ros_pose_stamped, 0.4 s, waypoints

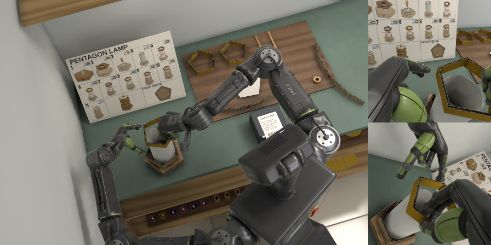R 470 45 225, 9 4 -100, 90 43 9, 0, tips 16 38 124, 24 55 125, 6 52 125, -10 43 56, -22 42 51. L 548 118 205, -37 -55 -75, -88 47 8, 96, tips 15 12 123, 24 -105 124, 6 -107 125, -10 -40 66, -21 -39 59. Base. Camera -182 429 1740, 38 -27 -88, -71 -70 -9
right_pose: {position: {x: 0.4701, y: 0.0451, z: 0.2251}, orientation: {x: 0.531, y: 0.846, z: 0.038, w: 0.027}}
right_gripper: {position: 0.0003}
right_thumb: {thumb_x: 0.0155, thumb_y: 0.0383, thumb_z: 0.1243}
right_index: {index_x: 0.0237, index_y: 0.0548, index_z: 0.1249}
right_middle: {middle_x: 0.0062, middle_y: 0.0524, middle_z: 0.1249}
right_ring: {ring_x: -0.0099, ring_y: 0.0429, ring_z: 0.0560}
right_little: {little_x: -0.0217, little_y: 0.0415, little_z: 0.0513}
left_pose: {position: {x: 0.5476, y: 0.1178, z: 0.2046}, orientation: {x: 0.491, y: -0.795, z: 0.149, w: 0.323}}
left_gripper: {position: 0.0960}
left_thumb: {thumb_x: 0.0149, thumb_y: 0.0121, thumb_z: 0.1229}
left_index: {index_x: 0.0238, index_y: -0.1054, index_z: 0.1244}
left_middle: {middle_x: 0.0063, middle_y: -0.1066, middle_z: 0.1254}
left_ring: {ring_x: -0.0098, ring_y: -0.0402, ring_z: 0.0657}
left_little: {little_x: -0.0210, little_y: -0.0393, little_z: 0.0592}
base: {forward: 0.0000, left: 0.0000, turn_left: 0.000}

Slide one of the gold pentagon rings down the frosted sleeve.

right_pose: {position: {x: 0.4702, y: 0.0446, z: 0.2241}, orientation: {x: 0.520, y: 0.853, z: 0.038, w: 0.027}}
right_gripper: {position: 0.0000}
right_thumb: {thumb_x: 0.0157, thumb_y: 0.0457, thumb_z: 0.1221}
right_index: {index_x: 0.0225, index_y: 0.0521, index_z: 0.1241}
right_middle: {middle_x: 0.0058, middle_y: 0.0477, middle_z: 0.1225}
right_ring: {ring_x: -0.0100, ring_y: 0.0431, ring_z: 0.0558}
right_little: {little_x: -0.0210, little_y: 0.0407, little_z: 0.0520}
left_pose: {position: {x: 0.5456, y: 0.1150, z: 0.2033}, orientation: {x: 0.491, y: -0.795, z: 0.149, w: 0.323}}
left_thumb: {thumb_x: 0.0149, thumb_y: 0.0091, thumb_z: 0.1239}
left_index: {index_x: 0.0238, index_y: -0.1033, index_z: 0.1254}
left_middle: {middle_x: 0.0063, middle_y: -0.1036, middle_z: 0.1253}
left_ring: {ring_x: -0.0098, ring_y: -0.0402, ring_z: 0.0649}
left_little: {little_x: -0.0207, little_y: -0.0393, little_z: 0.0592}
base: {forward: 0.0000, left: 0.0001, turn_left: 0.000}
